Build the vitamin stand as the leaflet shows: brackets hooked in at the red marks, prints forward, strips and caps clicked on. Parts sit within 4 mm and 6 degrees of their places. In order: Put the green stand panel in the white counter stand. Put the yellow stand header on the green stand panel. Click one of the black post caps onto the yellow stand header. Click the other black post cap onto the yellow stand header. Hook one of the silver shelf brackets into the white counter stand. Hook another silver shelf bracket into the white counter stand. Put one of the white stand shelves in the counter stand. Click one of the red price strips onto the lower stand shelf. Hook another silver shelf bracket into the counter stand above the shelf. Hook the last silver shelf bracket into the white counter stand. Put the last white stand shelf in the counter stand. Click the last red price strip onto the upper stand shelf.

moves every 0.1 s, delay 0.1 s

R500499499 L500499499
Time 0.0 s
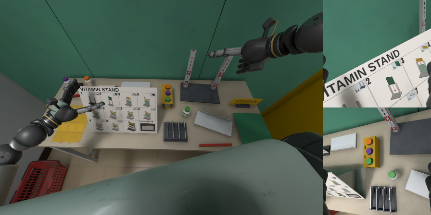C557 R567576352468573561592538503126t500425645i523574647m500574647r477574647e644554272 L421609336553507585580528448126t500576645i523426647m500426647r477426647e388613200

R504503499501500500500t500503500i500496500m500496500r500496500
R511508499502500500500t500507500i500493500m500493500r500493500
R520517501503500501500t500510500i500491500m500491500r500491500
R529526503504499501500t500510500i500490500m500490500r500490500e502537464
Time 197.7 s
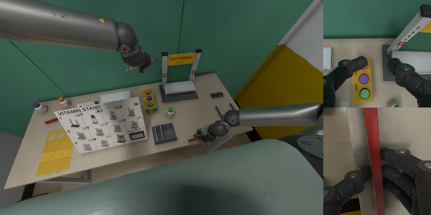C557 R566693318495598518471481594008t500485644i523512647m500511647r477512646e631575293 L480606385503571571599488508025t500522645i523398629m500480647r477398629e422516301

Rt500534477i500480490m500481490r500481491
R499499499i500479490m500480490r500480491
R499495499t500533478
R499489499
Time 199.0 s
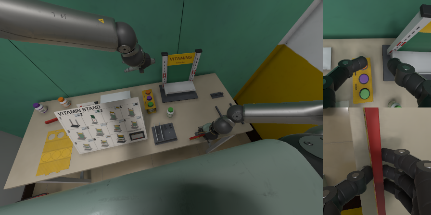C557 R566684318495598518471481594005t500488643i523511646m500511646r477511646e634570290 L480606384503571571599488508025t500522645i523398629m500480647r477398629e421516301

R496495506
R492491515
R487485527500501500500
R484480536500502500500e485500524
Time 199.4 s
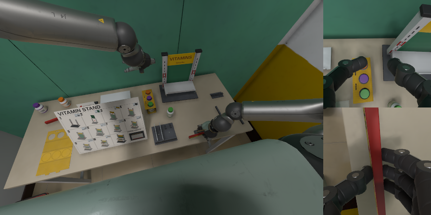C557 R564682321495598518471481594005t500488643i523511646m500511646r477511646e632571293 L480606384503571571599488508025t500522645i523398629m500480647r477398629e421516301

R482477541500502500500
R481477541500502500500
R481477540500503499500
R482477540
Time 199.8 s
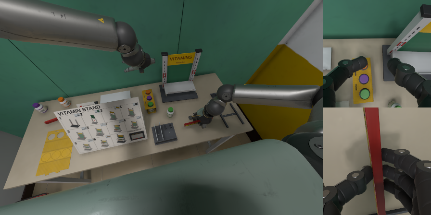C557 R557673338495598518474481595005t500488643i523511646m500511646r477511646e626570302 L480606384503571571599488508025t500522645i523398629m500480647r477398629e422516300

R482477540501502500500
R482477541501502500500e478494524
R482477540501502500500e475491525
R482479540501502500500
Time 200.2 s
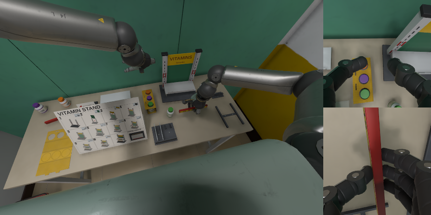C557 R550663356496598519477481595005t500488643i523511646m500511646r477511646e617569313 L480606384503571571599488508025t500522645i523398629m500480647r477398629e422516300

R483488541500502499500
R485497541500502499500
R486506542501502500500
R487513544501502500500t500532480m500479490r500479490
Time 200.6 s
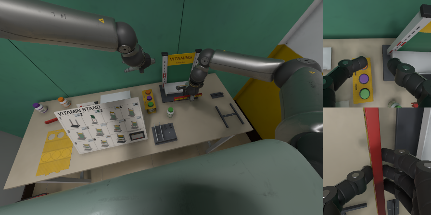C557 R542658375497598519479481596005t500488643i523511646m500511646r477511646e605568322 L480606384503571571599488508025t500522645i523398629m500480647r477398629e422516300

R488515544501502500500
R488514540
R490511532502501500500
R494507521
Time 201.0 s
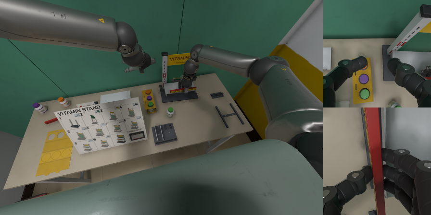C557 R537664394497598519482481597005t500488643i523511646m500511646r477511646e589571329 L480606384503571571599488508025t500522645i523398629m500480647r477398629e422516300

R498503509501501499500
R499500501
R499498498501500500500
hold
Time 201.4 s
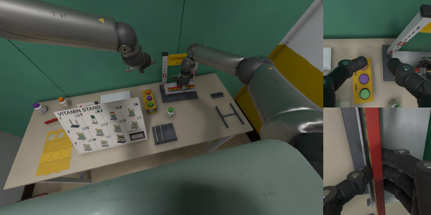C557 R535667400498598519483481597005t500488643i523511646m500511646r477511646e582572331 L480606384503571571599488508025t500522645i523398629m500480647r477398629e422516300

hold
R500500495
R500501492501500501500e505498499
R501503491e505500499
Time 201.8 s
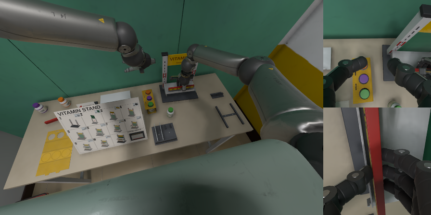C557 R535667399498598520483480597005t500488643i523511646m500511646r477511646e583573331 L480606384503571571599488508025t500522645i523398629m500480647r477398629e422516300

R501504492
R500505494
R500505498
R499506499
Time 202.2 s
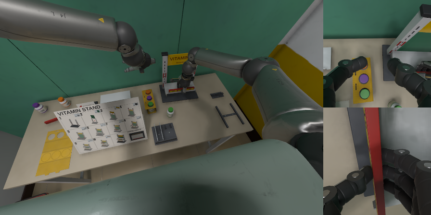C557 R536669397497598521484479596005t500488643i523511646m500511646r477511646e586573330 L480606384503571571599488508025t500522645i523398629m500480647r477398629e422516300

R499505499
R499505499
R500504499
hold
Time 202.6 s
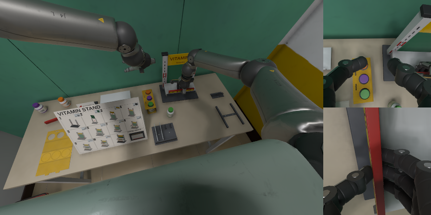C557 R536672397497598520484479596005t500488643i523511646m500511646r477511646e585574330 L480606384503571571599488508025t500522645i523398629m500480647r477398629e422516300

hold
hold
hold
R500500498
R501501498
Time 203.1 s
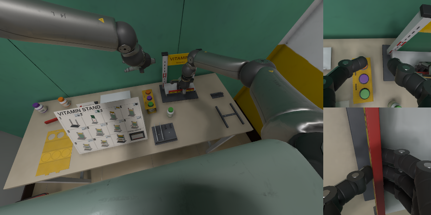C557 R536672397497598521484479596005t500488643i523511646m500511646r477511646e585575330 L480606384503571571599488508025t500522645i523398629m500480647r477398629e422516300

R503505495499500500500
R504510492498500499500
R504514491
R505519489497500499500t500533478m500480491r500481491
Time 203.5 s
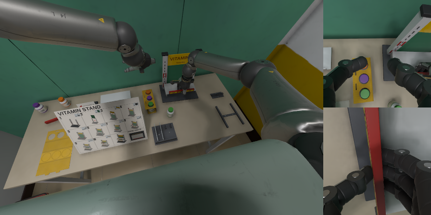C557 R536673397497598520484479597005t500488643i523511646m500511646r477511646e585575330 L480606384503571571599488508025t500522645i523398629m500480647r477398629e422516301

R505519489
hold
R503513493
R501507498499500499500
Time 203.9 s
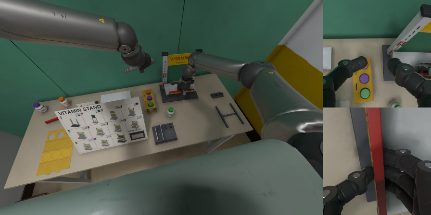C557 R537674397497598520484479597005t500490642i523512646m500512646r477513646e586576331 L480606385503571571599488508025t500522645i523398629m500480647r477398629e422516301

R500502501500500500500
R499499503
R499499503500500500500
hold
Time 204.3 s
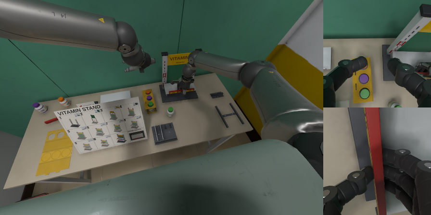C557 R536673398496598520484479596005t500489643i523511646m500512646r477512646e585575330 L480606385503571571599488508025t500522645i523398629m500480647r477398629e422516301

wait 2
Rt500517491i500489496m500489496r500490496
Rt500499500i500499500m500499500r500499500
Ri500501500m500501500r500501500
hold
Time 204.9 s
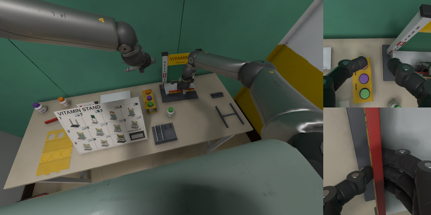C557 R536673398496598521484479596007t500487643i523512646m500512646r477512646e585575330 L480606384503571571599488508025t500522645i523398629m500480647r477398629e422516300

Rt500501500i500501500m500501500r500501500
Rt500500499i500501500m500501500r500501500
Rt500496500i500505500m500505500r500505500
Rt500492501i500507500m500507500r500506500
Rt500490502
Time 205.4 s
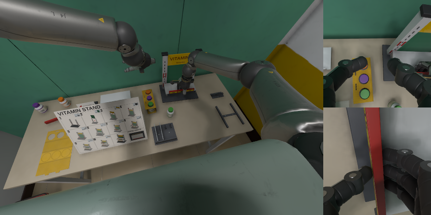C557 R536673397496598520484479597014t500484643i523516647m500516647r477516646e585575330 L480606384503571571599488508025t500522645i523398629m500480647r477398629e422516300

Rt500493502
R499497498t500498501
R499495498
R499489499
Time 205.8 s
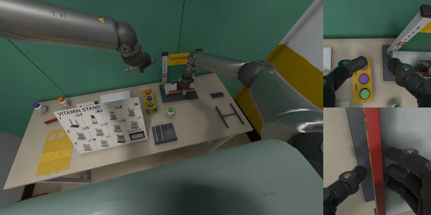C557 R536673397496598520484479596025t500478645i523520647m500520647r477520646e585575330 L480606384503571571599488508025t500522645i523398629m500480647r477398629e422516300

R499481499
R499479492500502502500
R498480480500504504500
R498484468500507507500e530496488
